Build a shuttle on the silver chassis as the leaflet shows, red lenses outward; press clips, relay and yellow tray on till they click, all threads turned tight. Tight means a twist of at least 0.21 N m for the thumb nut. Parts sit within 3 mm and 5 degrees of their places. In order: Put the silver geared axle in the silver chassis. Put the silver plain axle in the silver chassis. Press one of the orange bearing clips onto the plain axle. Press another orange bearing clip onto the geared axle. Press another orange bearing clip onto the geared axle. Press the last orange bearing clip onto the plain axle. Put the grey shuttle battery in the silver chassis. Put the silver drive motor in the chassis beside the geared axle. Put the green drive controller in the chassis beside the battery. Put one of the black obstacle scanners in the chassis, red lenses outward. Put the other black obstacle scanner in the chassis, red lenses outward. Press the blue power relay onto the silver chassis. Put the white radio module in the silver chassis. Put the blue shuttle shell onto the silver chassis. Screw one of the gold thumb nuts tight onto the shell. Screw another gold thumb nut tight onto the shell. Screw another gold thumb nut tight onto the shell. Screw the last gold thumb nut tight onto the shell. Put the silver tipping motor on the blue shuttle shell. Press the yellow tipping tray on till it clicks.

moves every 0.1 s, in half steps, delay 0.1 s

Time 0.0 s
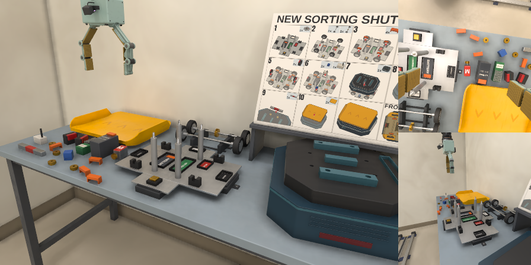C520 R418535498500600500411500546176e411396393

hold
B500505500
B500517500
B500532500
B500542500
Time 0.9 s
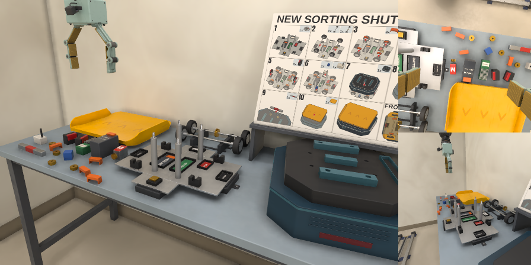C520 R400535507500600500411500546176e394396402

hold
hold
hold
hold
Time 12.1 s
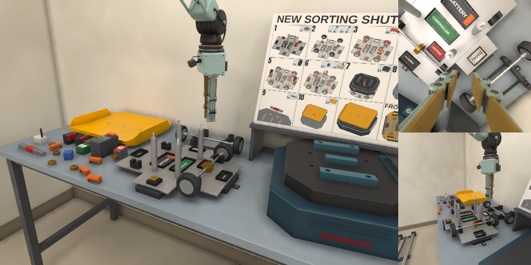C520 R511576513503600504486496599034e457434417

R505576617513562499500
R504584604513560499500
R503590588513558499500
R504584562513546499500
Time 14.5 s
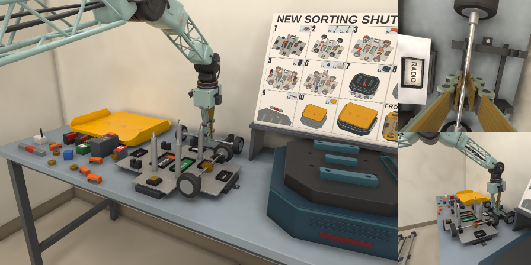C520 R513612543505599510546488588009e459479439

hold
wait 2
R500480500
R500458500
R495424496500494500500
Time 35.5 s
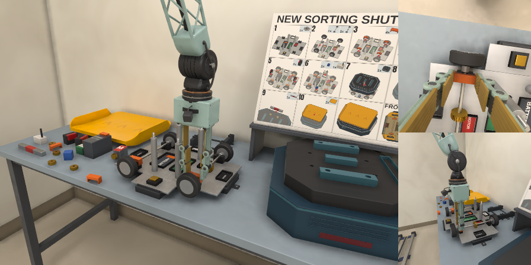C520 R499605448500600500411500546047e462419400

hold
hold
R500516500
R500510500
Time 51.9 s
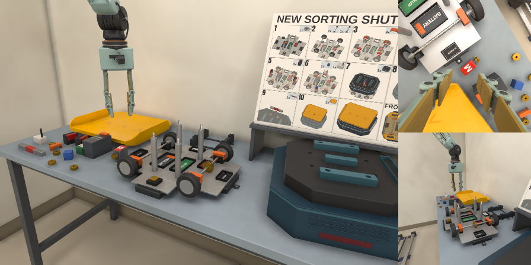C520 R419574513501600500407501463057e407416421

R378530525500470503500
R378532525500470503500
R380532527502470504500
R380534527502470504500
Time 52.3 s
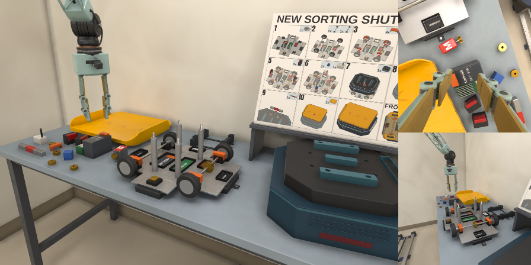C520 R393581518501600499417501444057e392421427

R381538525500470503500
R382540526502470501500
R382544526503470502500
R384550525502470504500
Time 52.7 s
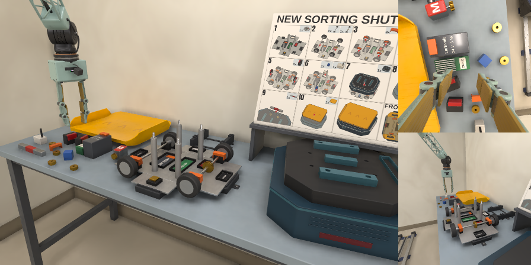C520 R368589523502600499432500427057e377429432

R392556523502472504500
R403562521502474504500
R427558516503482502500
R460550508503492502500
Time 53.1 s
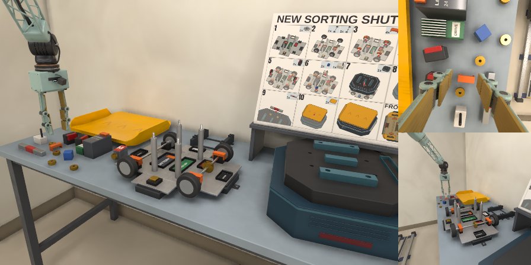C520 R346601528501600499448499415057e363440438

R483530503
R499512502
hold
hold
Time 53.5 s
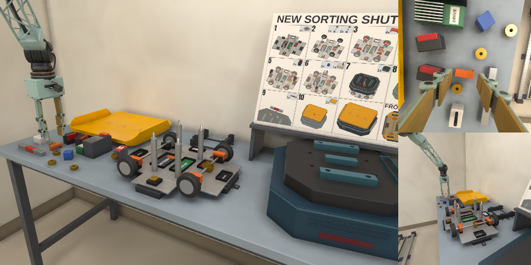C520 R342606528501600500450500414057e359446440

hold
hold
R499524502
R499546502500502500500
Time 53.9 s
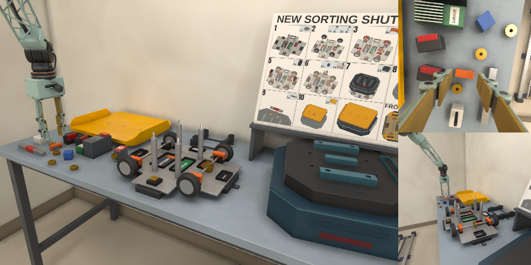C520 R342606528500600500450500414057e360445440

R499552502
R501536498500502500500
R500516500
R500508500
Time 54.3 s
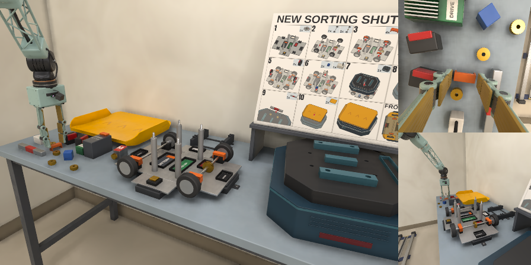C520 R342615529500600500448500414057e359451443

hold
R501500498502500501479
hold
R500500500500500500500
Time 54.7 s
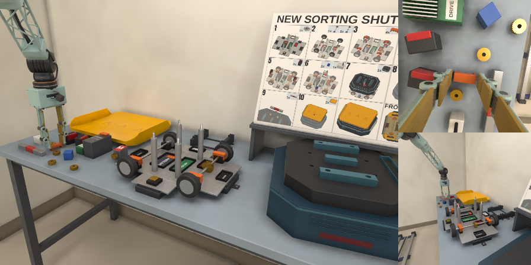C520 R342616528500600500448500414057e359451443

hold
hold
hold
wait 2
R502480501
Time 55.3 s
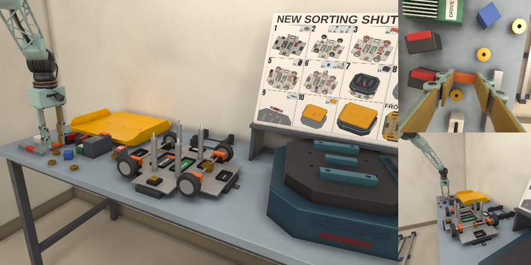C520 R342616529500600500448500414047e359451443

R507458500500502500500
R530434497500512500500
R555430495500524500500
R585434495497534500500
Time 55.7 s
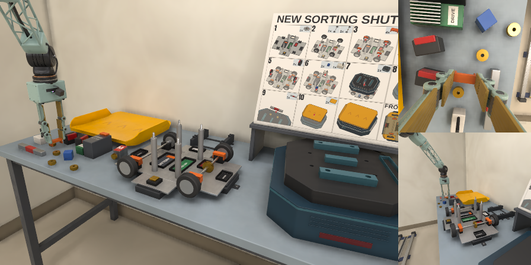C520 R345608528500600501445501416047e361445440

R606442493497540500500
R619452492497542500500
R623458490497542500500
R625466494497544498500
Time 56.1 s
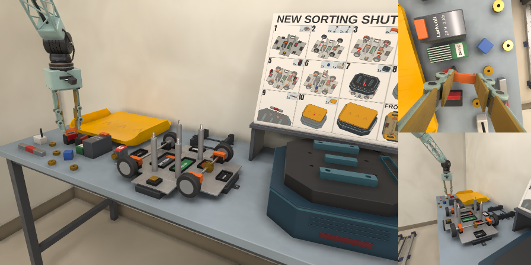C520 R366595527499600501424500434047e374435436

R626474492497544498500
R627478491498544496500
R627480491500542497500
R627484491500542497500
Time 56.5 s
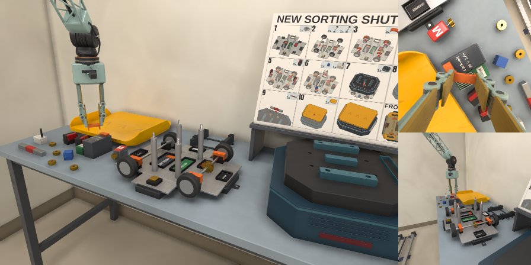C520 R392589526499600500407499462047e390430434

R629490492500542497500
R629492492500542497500
R629494492500544497500
R627500491500544497500
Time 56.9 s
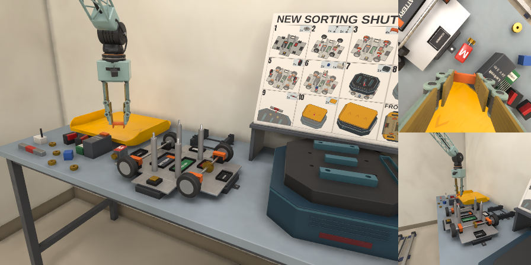C520 R419586524499600500400499493047e406429432

R627506491500542497500
R626512492500542497500
R623518493500542497500
R609530492500538497500
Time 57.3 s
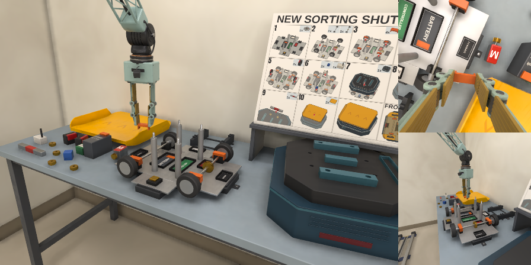C520 R446587522499600500403499525047e422433431

R590540496502532497500
R557540497502518497500
R527532497
R507520500501500496500
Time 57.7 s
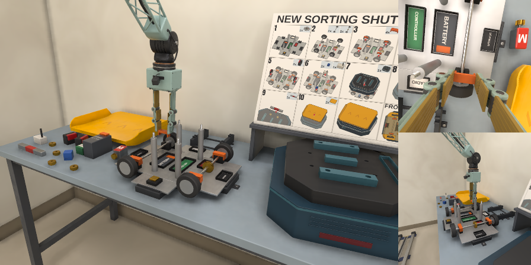C520 R465594521498600500411499546047e435440432

hold
hold
hold
R499514502
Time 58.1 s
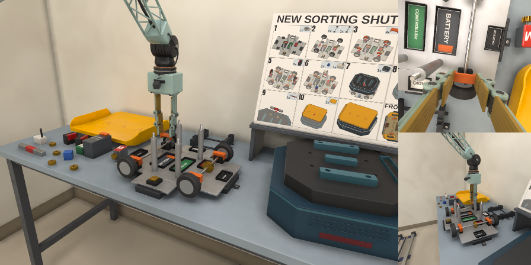C520 R466597521500600500411500546047e434441432

R500530500
R500534500
R500526500
R500518500
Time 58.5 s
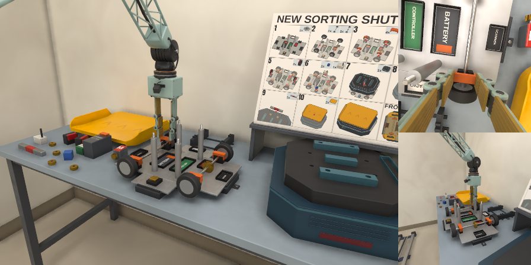C520 R466602521500600499411500546048e435444434

R497522500
R498522499
R500522500
R500522500
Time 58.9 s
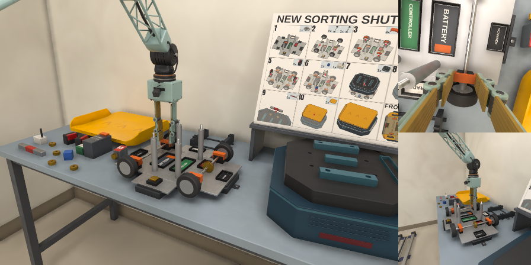C520 R466604521501600500411500546047e435446435

hold
hold
R500516500
R500512500
R500508500
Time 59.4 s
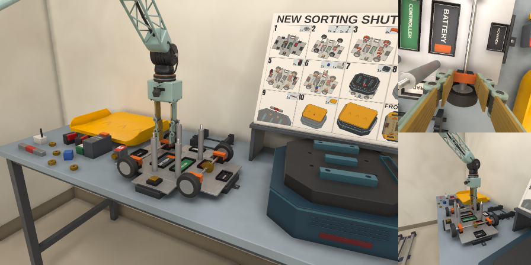C520 R466604521500600500411501546047e435446435

R500504500
R500500500
hold
R500498500
R500496500
hold
hold
hold
R500500500
R500502500
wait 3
R500502500502500501513
hold
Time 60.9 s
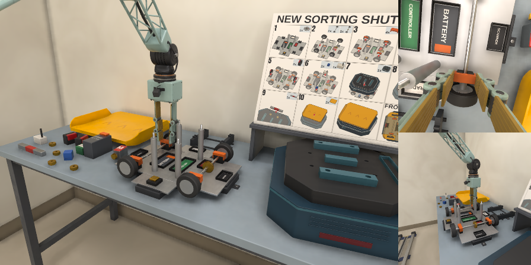C520 R466604521500600500411501546047e435446435

hold
hold
R500500500
hold
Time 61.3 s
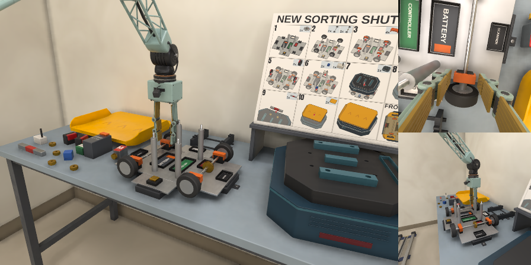C520 R466605521500600500411500546061e435446435

R500490500
R500472500
R487458501
R467452501
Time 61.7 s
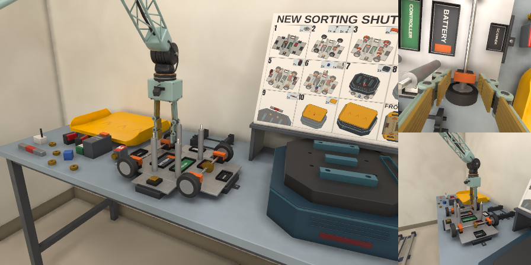C520 R466602521500600501411500546061e435444434

R437456499498502499511
R407462499
R384472500
R377482500
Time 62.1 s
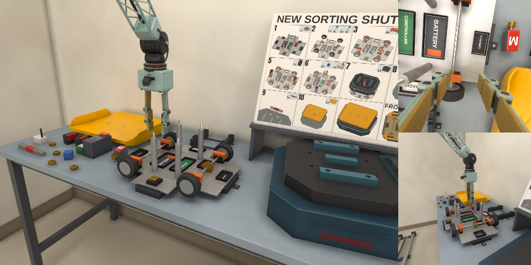C520 R454593521500600501412500547061e427436431

R375490499499502502500
R375496499
R375500499
R377504500498500503500
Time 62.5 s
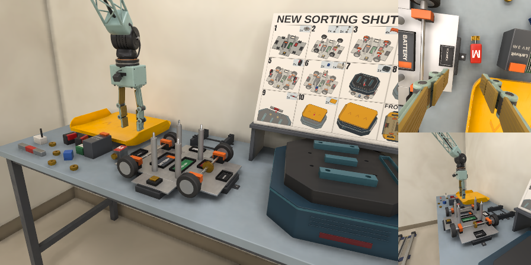C520 R428590521501600501412501548072e411429431

R380510499
R384514500498502503500
R404518500
R434522499
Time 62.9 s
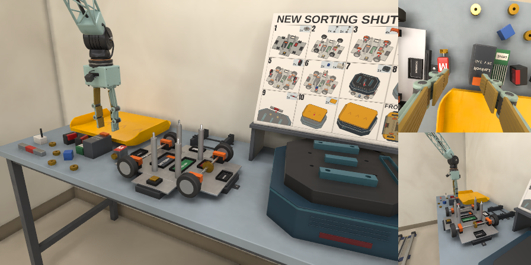C520 R402592520501600500413501548072e396429432

R466516500
R487508501
hold
R503500500
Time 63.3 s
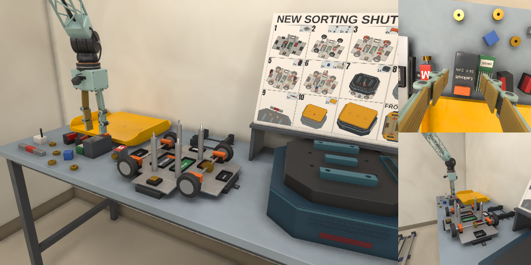C520 R393595520501600500413501549072e390430434

hold
hold
R502518501
R502538501500498500500
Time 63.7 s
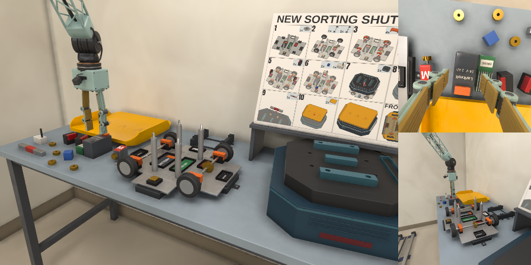C520 R393595520500600500413500549072e391430434

R502552501
R500550500
R500540500
R500530500
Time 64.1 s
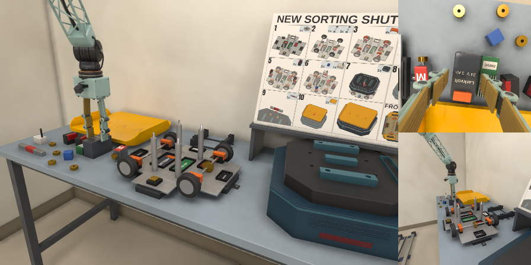C520 R393604520500600499412500548072e391436438

hold
R500504500
R500500500
R500500500502500501471
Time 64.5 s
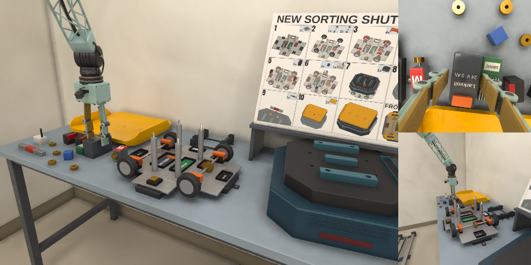C520 R393608520500600500412500548072e391438439

hold
hold
hold
hold
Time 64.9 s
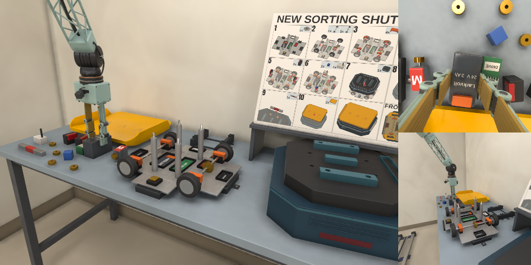C520 R393608520499600500412499548055e391438439

hold
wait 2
R500482500
R501460498
R514432495
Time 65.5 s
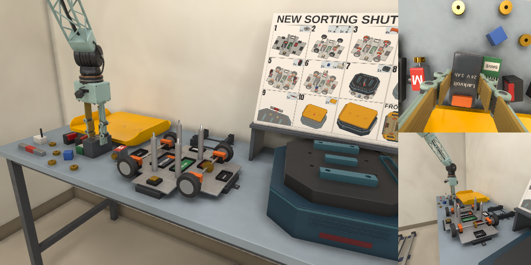C520 R393606520499600500412499548055e391438438

R529416491
R554418480
R577430472
R599452463498498499500
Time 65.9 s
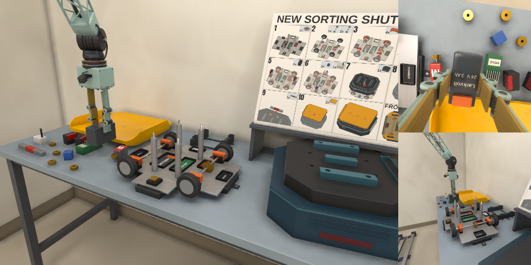C520 R401591517500600501412499548055e394427431

R610466456
R616480455
R616490455
R616500455
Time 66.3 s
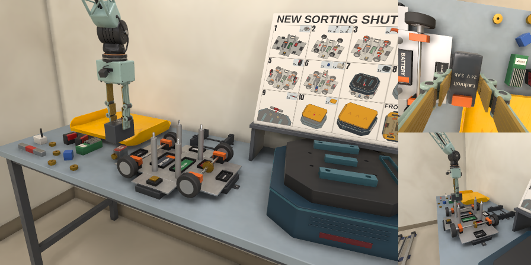C520 R424585509499600501412499547055e408420424

R616504455
R618510457498498499500
R615516457
R609524458
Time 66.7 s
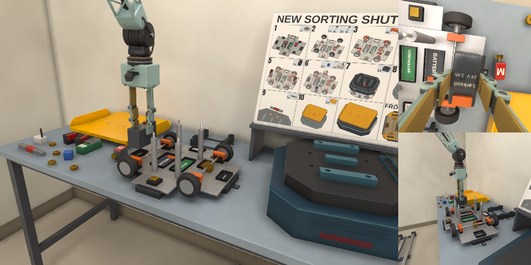C520 R449587500499600500411499546055e423419420

R600528461
R573528471
R544524483
R517512493
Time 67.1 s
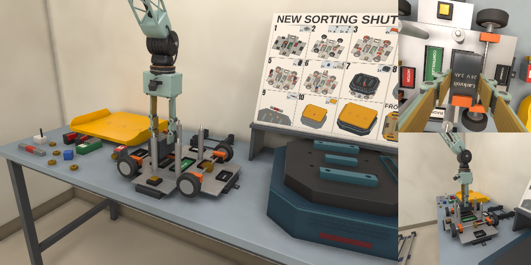C520 R468593493498600500411498546055e437422418

R504502498
hold
hold
R500510500
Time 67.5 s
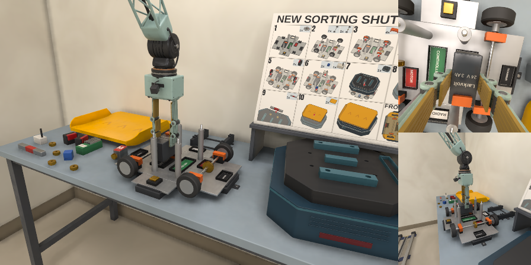C520 R469595492500600500411500546055e438423418

R500524500
R500530500
R500524500
R500510500
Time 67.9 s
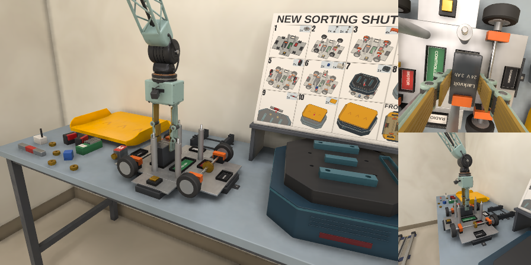C520 R469600492500600500411500546055e439426420

hold
hold
R500502500501500498517
hold
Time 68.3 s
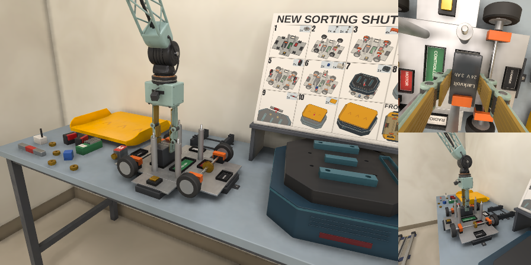C520 R469601492500600500411500546055e439427421

hold
hold
R500490500
R500474500
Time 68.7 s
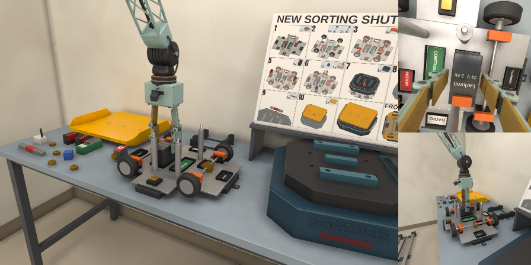C520 R469601492500600500411500546072e439427421

R499458502
R497450500
R483454507499498502478
R461466516499496502500
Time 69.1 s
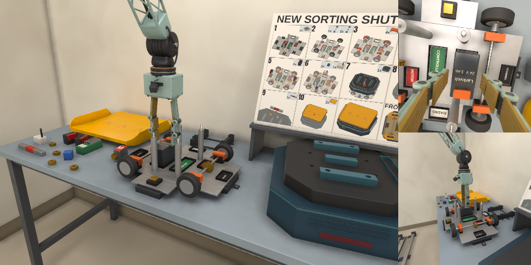C520 R468592492500600501411500546072e437422418

R433486528497494500500
R410502536498494499500
R396510541500494500500
R394518542500492500500
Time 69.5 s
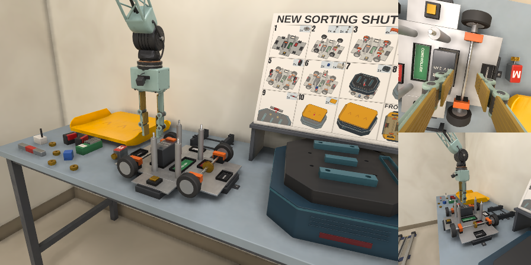C520 R453589498500600500410500543050e429420419

R396526541500492500500
R395532543500492503500
R403534539500492503500
R414538534502492501500
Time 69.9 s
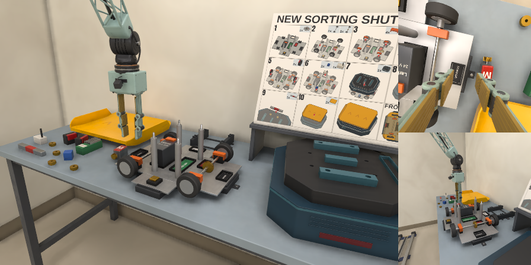C520 R431595507501600499407501537050e415425427

R435538525503494502500
R464530516
R485520507
R496510502
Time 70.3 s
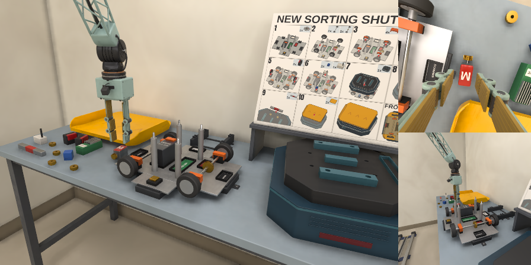C520 R419602511501600499406501534050e407430432

hold
hold
hold
hold
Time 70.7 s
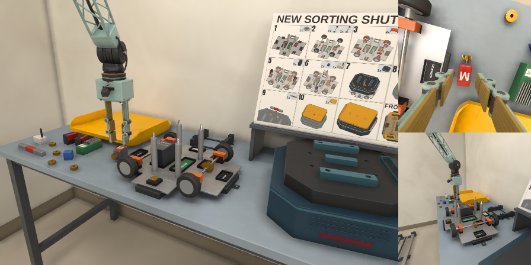C520 R419603511500600500406500534050e407431433

R500522500
R500544500
R502552501
R500538500
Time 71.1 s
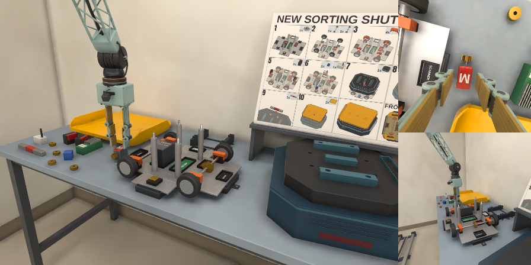C520 R419609512500600500406500534050e407434435

R500518500
hold
hold
R500500500500500500470
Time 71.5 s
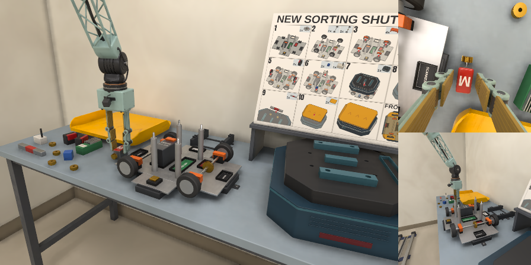C520 R419612512500600500406500534050e408437437

hold
hold
hold
hold
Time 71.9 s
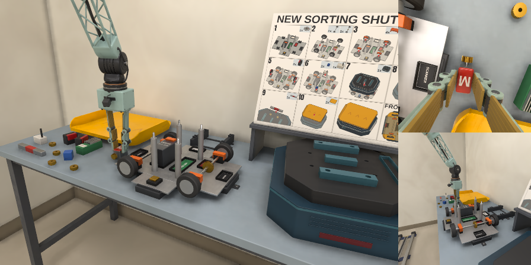C520 R419612512500600500406500534034e408437437

hold
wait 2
R501478498
R507454497
R529422491500502500500
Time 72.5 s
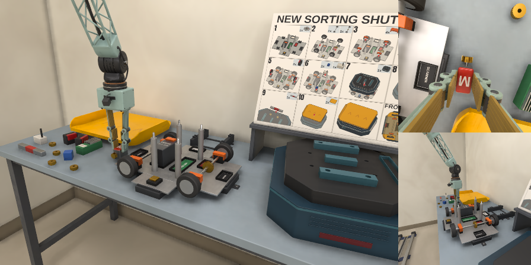C520 R419610511500600500406500534033e408436436

R553408484
R575402475499504502500
R584406472
R591414470497504500500
